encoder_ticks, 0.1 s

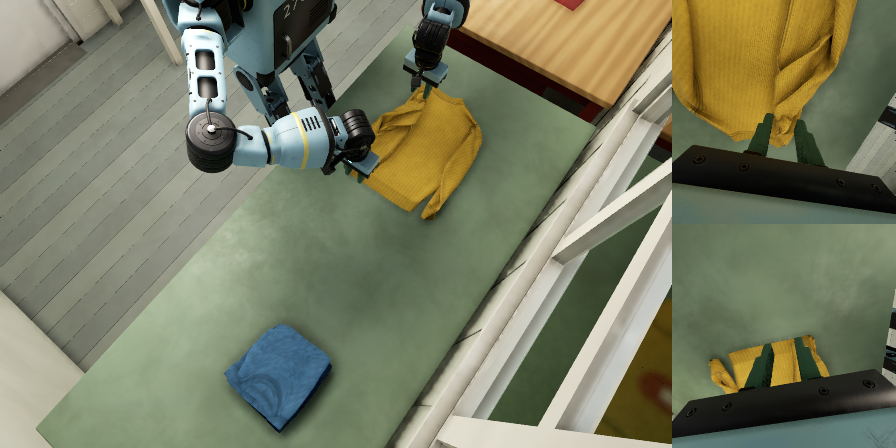R joints 96 51 -103 107 83 -75 -32, 429 -255 130, -1 1 -100, -100 1 1, 30. L joints 86 26 -94 102 -105 83 -14, 414 84 110, -1 0 -100, -100 1 1, 30. Torso joints 504. Base. Camera 749 -710 1180, -24 28 -93, 80 60 -3
3142,2627,880,3270,2989,1193,1687,30,3030,2347,979,3205,855,2991,1893,30,504,0,0,2048

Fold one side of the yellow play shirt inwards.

3143,2623,881,3263,2992,1191,1684,30,3034,2342,974,3207,857,2989,1899,30,503,0,0,2048
